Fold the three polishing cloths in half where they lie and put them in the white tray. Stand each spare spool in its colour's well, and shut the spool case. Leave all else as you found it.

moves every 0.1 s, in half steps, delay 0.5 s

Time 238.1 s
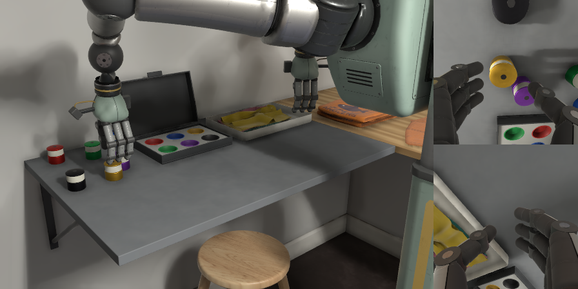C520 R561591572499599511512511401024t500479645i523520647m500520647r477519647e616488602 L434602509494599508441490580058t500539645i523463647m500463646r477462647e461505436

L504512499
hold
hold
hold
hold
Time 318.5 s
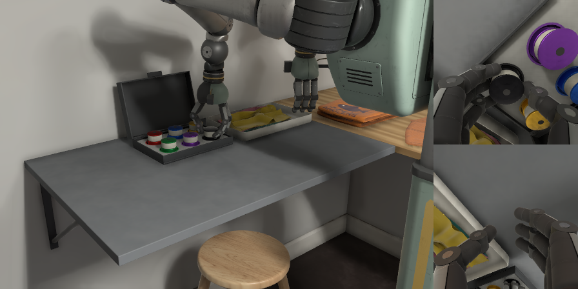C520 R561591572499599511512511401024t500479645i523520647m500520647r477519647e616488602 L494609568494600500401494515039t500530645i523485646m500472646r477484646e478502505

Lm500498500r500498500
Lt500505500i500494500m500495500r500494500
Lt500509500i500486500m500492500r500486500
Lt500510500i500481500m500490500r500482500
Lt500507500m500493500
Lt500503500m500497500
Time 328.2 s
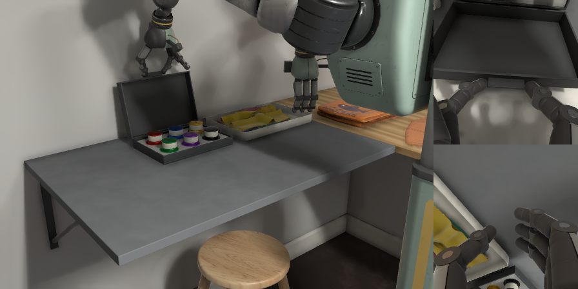C520 R561591572499599511512511401024t500479645i523520647m500520647r477519647e616488602 L452568591478594527422500437048t500534645i523399630m500469647r477399630e478488498

Lt500489498i500505503m500517496r500507505
L506500494i500504502r500507505
L510498490503498500500i500503502r500507504
L513496485i500507504r500506504
L518494478503500503500
L520494475504500504500i500505503r500505502
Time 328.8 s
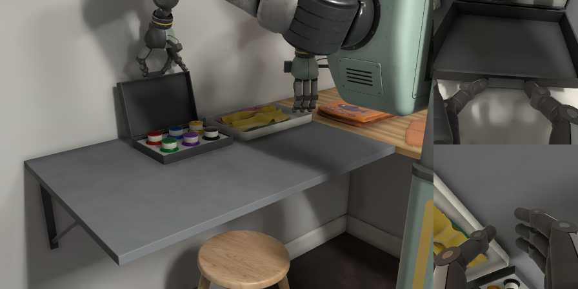C520 R561591572499599511512511401024t500479645i523520647m500520647r477519647e616488602 L452569591478594526422500437045t500532645i523406637m500470646r477405635e478488498

L523494472504500502500i500504502r500502501
L526496470504500502500r500502501
L526496470504500504500r500503502
L525498471504500504500i500502501r500503501
L520498475504500502500
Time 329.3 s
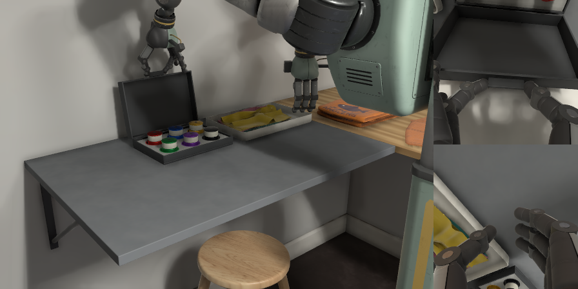C520 R561591572499599511512511401024t500479645i523520647m500520647r477519647e616488602 L454568588477593528422500437045t500532645i523415642m500470646r477414642e476487494

L515500483503500500500e499496493
L509500492i500502500r500503501
hold
hold
hold
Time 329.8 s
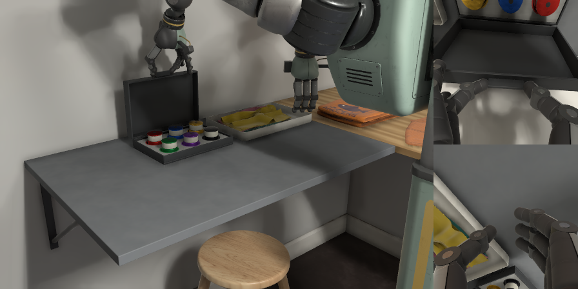C520 R561591572499599511512511401024t500479645i523520647m500520647r477519647e616488602 L460566581474591532422500437045t500532645i523419644m500470646r477419644e472486485

hold
Lt500496502i500493497m500503501r500493497
hold
Li500493496r500493496
Li500493496m500505500r500493496
Li500493496r500493496
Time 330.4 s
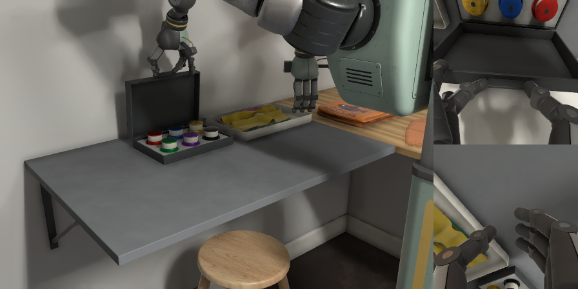C520 R561591572499599511512511401024t500479645i523520647m500520647r477519647e616488602 L462566579474591533422500437045t500532645i523422644m500470646r477422645e471485483

Li500493496r500493496
Lt500495501i500494496r500494496
Li500494495m500504500r500494495
hold
hold
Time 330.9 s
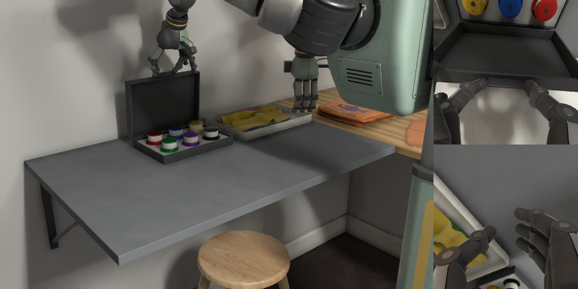C520 R561591572499599511512511401024t500479645i523520647m500520647r477519647e616488602 L462566579474591533422500437046t500532647i523413640m500468648r477414641e471485483

hold
L507504493500500500500
L512502486501500501500
L518502478504500502500
L523504472504500502500i500497498r500496497
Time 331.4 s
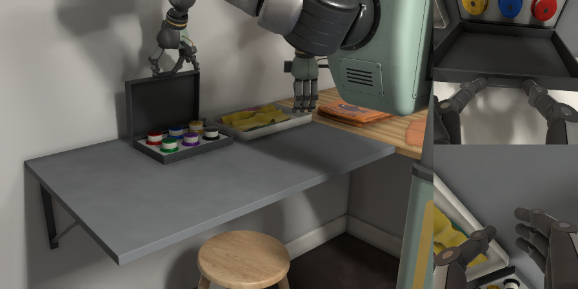C520 R561591572499599511512511401024t500479645i523520647m500520647r477519647e616488602 L462566579473591533422500437046t500532648i523403633m500468649r477404634e471484483

L528508468506500503500t500496500m500504500
L533510463506500506500i500497498
L536514457506500506500i500497497r500497498
L536518457507500504500t500496500i500497497m500504500r500497498
L538524456507500504500t500496501r500497498e493506481
L538528456507500504500
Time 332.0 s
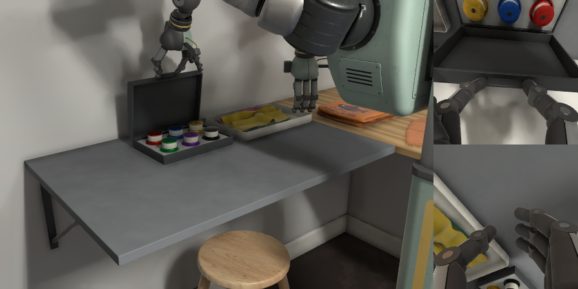C520 R561591572499599511511511401024t500479645i523520647m500520647r477519647e616488602 L464566575472590534422500437046t500532649i523403633m500468649r477404634e470484479

L538532459507500507500
L536538460507500507500
L533540463507500504500
L532544464507500504500
L529546467507500507500
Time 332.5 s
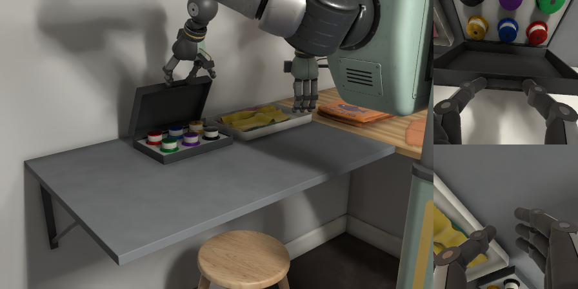C520 R561591572499599511512511401024t500479645i523520647m500520647r477519647e616488602 L473570564468586540422500437047t500531649i523397628m500467650r477397629e467486471

L528548471507500507500e498522524
L525548474507500504500e499524525
L520548478507500504500
L520548481506500506500
L517544483506500506500i500501501r500498498
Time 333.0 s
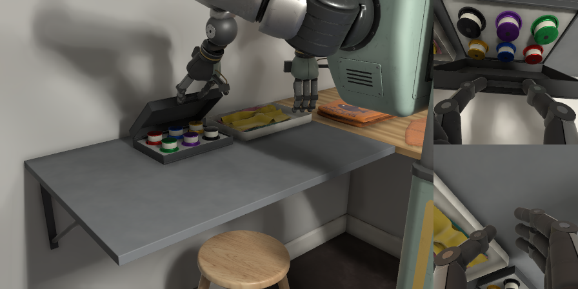C520 R561591572499599511512511401024t500479645i523520647m500520647r477519647e616488602 L482580553463581546422500437047t500532650i523397628m500467650r477397629e465490470

L514542486506500503500t500496500
L512540489506500503500m500503500
L512536492504500504500r500498498e497542511
L510532493504500504500t500496501e493550501
L509530495m500503501e492542500
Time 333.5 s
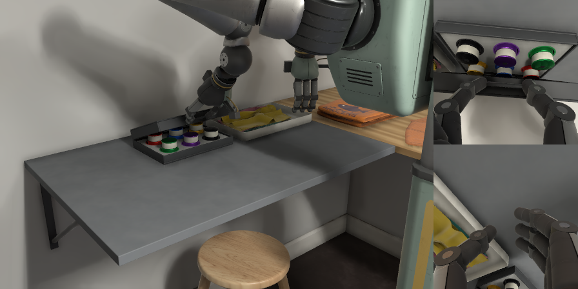C520 R561591572499599511512511401024t500479645i523520647m500520647r477519647e616488602 L487593546459575551422500437047t500531650i523397628m500467650r477397629e465497478

L507526496503500503500e496530501
L506518497503500503500e496520498
L507514499
L506512500501500501500
L506510500e495518489
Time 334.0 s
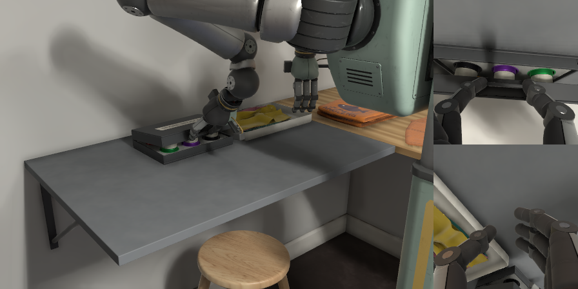C520 R561591572499599511512511401024t500479645i523520647m500520647r477519647e616488602 L489602544457572554422500437047t500532651i523398629m500467650r477397629e464508482

Le495514486
L506500497t500497500
L507500499t500497500
Lm500502500
Lt500497500
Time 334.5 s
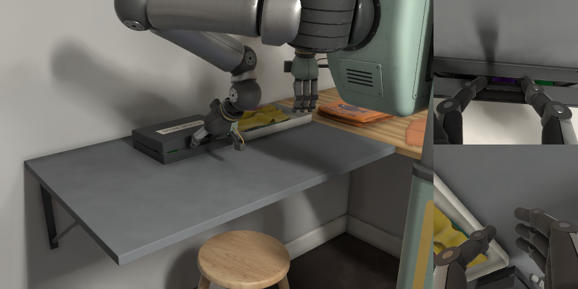C520 R561591572499599511512511401024t500479645i523520647m500520647r477519647e616488602 L490608543455570556422500437046t500531652i523398629m500467651r477397629e464514482

hold
Lt500496501
L508498500
Lm500502501
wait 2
Lm500502500
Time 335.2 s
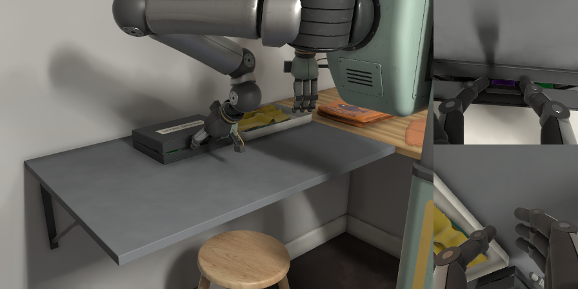C520 R561591572499599511512511401024t500479645i523520647m500520647r477519647e616488602 L490609543455570556422500437042t500529652i523398629m500470651r477397629e463516481

Lt500498500m500501500r500499499
L508500500t500500499m500499500r500499500
L510500496t500501500
L512498492m500498500
L514498489t500501500r500499500
L516498488t500500499m500499499
L517496483t500495496m500504497r500501501
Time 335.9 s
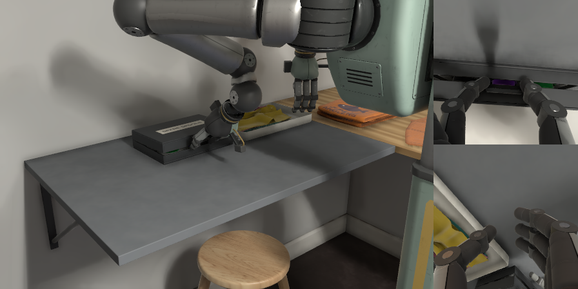C520 R561591572499599511512511401024t500479645i523520647m500520647r477519647e616488602 L490609543455570556422500437042t500530653i523398629m500470652r477397629e463517481

L517492483t500494494m500505496r500501501e515492533
L516490485t500495494m500502496e519480540
L516488488t500500495m500498497e522474540
L513490490t500504497m500494499e518478527
Lt500507498m500491499e508490512
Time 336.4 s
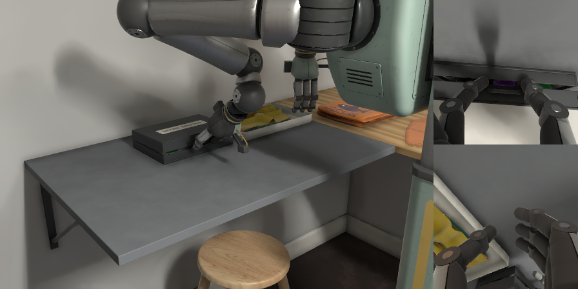C520 R561591572499599511511511401024t500479645i523520647m500520647r477519647e616488602 L492608541455570556422500437044t500530653i523398629m500469651r477397628e464518484

Lt500509499m500490500
L506500497t500510500m500489500
Lt500511500m500489500
Lt500509500
Lm500496500
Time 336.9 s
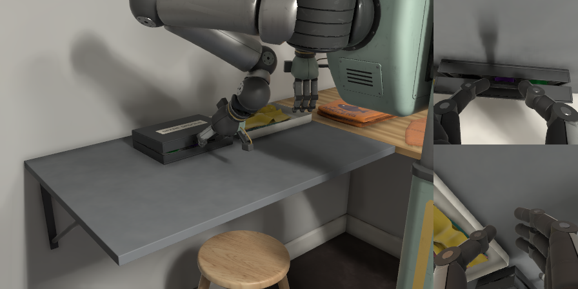C520 R561591572499599511512511401024t500479645i523520647m500520647r477519647e616488602 L495606538455570556422500438039t500527646i523398629m500470647r477398629e469514494

L507502496t500504500m500499500
Lm500501500
Lm500502500
L507500496m500503500
Lm500503500
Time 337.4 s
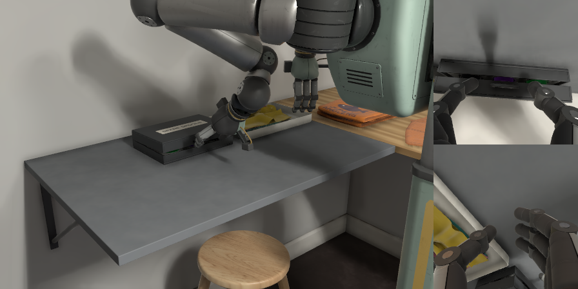C520 R561591572499599511512511401024t500479645i523520647m500520647r477519647e616488602 L494606538455570556422500437067t500540645i523398629m500455647r477398629e469513494

L507498496t500498500m500501500
L504492496494498497500t500495500m500504500
L504484499490498493500m500505500
L504476502486500488500t500495500m500505500e471466426
L503472506483502485500t500495500m500505500e476460429
L498470510482502484500m500505500
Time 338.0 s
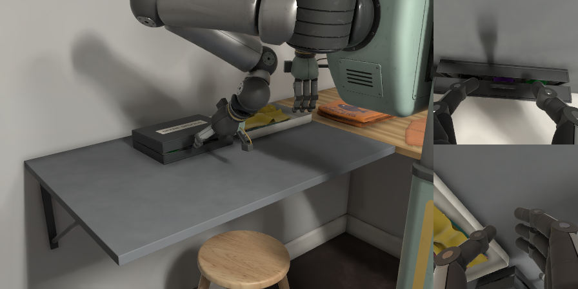C520 R561591572499599511512511401024t500479645i523520647m500520647r477519647e616488602 L494606538455570556422500437068t500543645i523398629m500457647r477398629e469514494

L495472513481500483500t500494499i500501501m500509499r500501501
L490472515478500482500t500499500i500499500m500501500r500499500
L485474519476500481500m500501500
L481480524476500481500t500501500m500498500
L481488526478500482500i500501501
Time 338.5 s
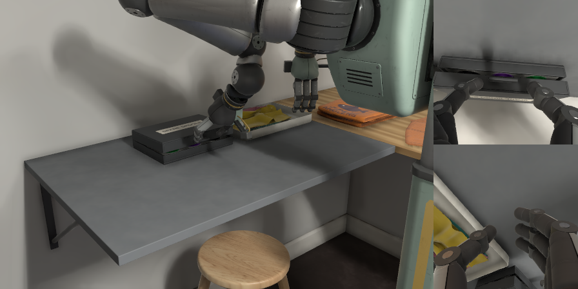C520 R561591572499599511512511401024t500479645i523520647m500520647r477519647e616488602 L494601538460578548423499437057t500537645i523398629m500463647r477398629e464506482

L481494526478500482500
L482502525478500482500
L487510521481500483500
L490516515485500487500
L493520510490500493500e508504528
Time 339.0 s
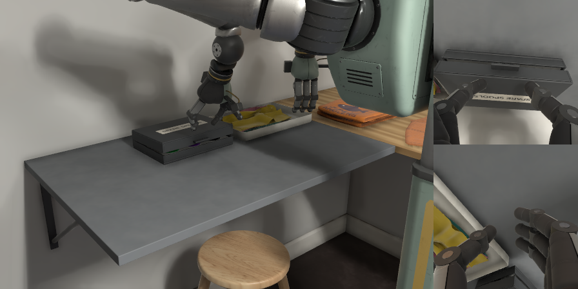C520 R561591572499599511511511401024t500479645i523520647m500520647r477519647e616488602 L490595543475592531422500437049t500534645i523397628m500467647r477398629e463499472

L498520504
L501516501
L503516497
L501514499
L501512499
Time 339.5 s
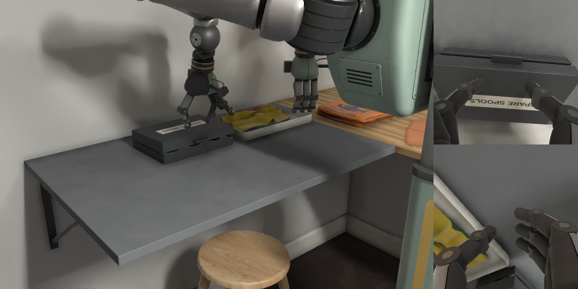C520 R561591572499599511512511401024t500479645i523520647m500520647r477519647e616488602 L485596549490599513422500437050t500535645i523397629m500467646r477398630e464500477

L501510499
L501512499
L501514499
L501516499m500501500
L501516499m500501501
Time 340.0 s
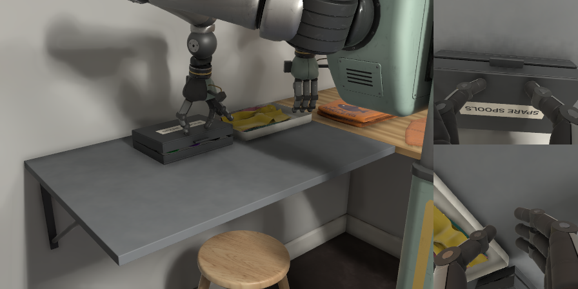C520 R561591572499599511512511401024t500479645i523520647m500520647r477519647e616488602 L485600550491599511422500437050t500534645i523397629m500467646r477398630e464501479

L501516499t500501501
L501516499
L500516500
hold
hold
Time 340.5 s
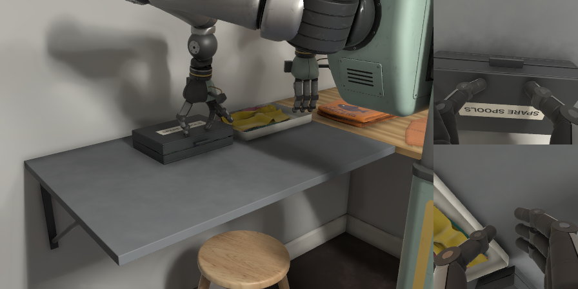C520 R561591572499599511511511401024t500479645i523520647m500520647r477519647e616488602 L485601550491599511422500437050t500534645i523397629m500466646r477398630e464502480

Rt500497500i500504500m500503500r500504500 L500508500t500504501m500496501
Rt500493500i500507500m500507500r500507500 L500498500t500509501m500491501
Rt500490500i500510500m500510500r500510500 L501486499t500514500m500486500
Rt500488500i500511500m500511500r500511500 L503474497t500515499m500483499
Rt500488500i500511500m500511500r500512500 L504470493t500512499m500488499
Rt500488500i500511500m500512500r500512500 L507472490t500510500m500491500
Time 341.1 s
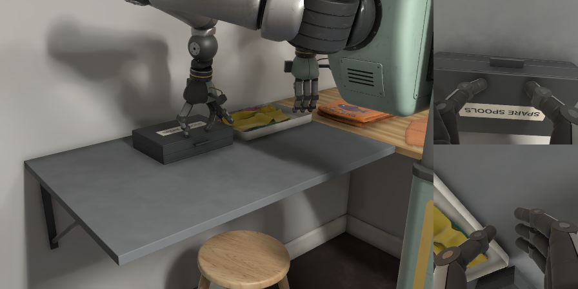C520 R561591572499599511511511401024t500479645i523520647m500520647r477519647e616488602 L485601550491599511422500437050t500535645i523397629m500467646r477398630e464502480

Rt500488500i500512500m500512500r500512500 L509470486t500510500m500492500
Rt500487500i500512500m500512500r500512500 L512468480t500511500m500490500e504478493
Rt500487500i500512500m500512500r500511500 L516468474t500511500m500489500e506468489
Rt500487500i500512500m500512500r500511500 L519470468t500510500m500489500e507464485
Rt500487500i500512500m500511500r500511500 L521474464t500513500m500489500e505474482
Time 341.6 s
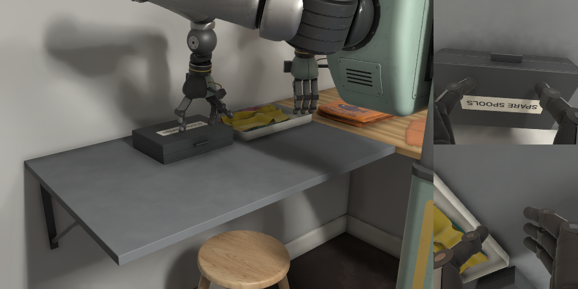C520 R561591572499599511512511401045t500468645i523531647m500531647r477531647e616488602 L485598550491599511422500437078t500548645i523397629m500452647r477398630e464500478

Rt500488500i500511500m500511500r500512500 L522476460m500491500e501484477
Rt500489500i500511500m500511500r500512500 L525480457t500505501e499492479
Rt500489500i500511500m500511500r500512500 L525484454t500504500m500498500e498492474
Rt500487499i500511499m500510499r500511499 L524488455e501494480
Rt500489500i500508500m500508500r500509500 L525490457t500502499e503484480
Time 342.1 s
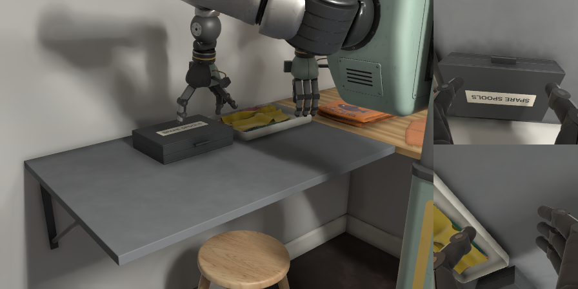C520 R561591572499599511512511401084t500449645i523550647m500551647r477550647e616488602 L488588544491599511422500437111t500564645i523397629m500435647r477398630e465493473

Rt500494500i500505500m500506500r500505500 L524494461e507476485
Rt500497500m500503500 L522496462e506484486
Ri500501500 L519498468e502494487
L516498474
L510498485
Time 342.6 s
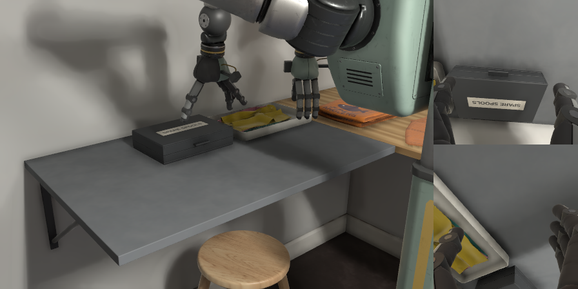C520 R561591572499599511512511401119t500432645i523569647m500568647r477569647e616488602 L494583532491599511422500437126t500575645i523397629m500426647r477398630e464489464

hold
hold
L503502500
hold
hold
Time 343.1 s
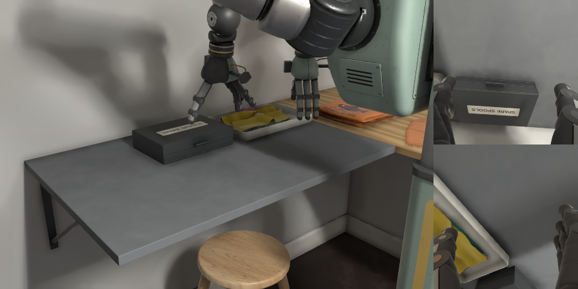C520 R561591572499599511512511401126t500425645i523574647m500574647r477574647e616488602 L499581523491599511422500437126t500576645i523397629m500426647r477398630e465485459

hold
L501502501
hold
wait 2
R500500506497504503500
R497498514494508503500
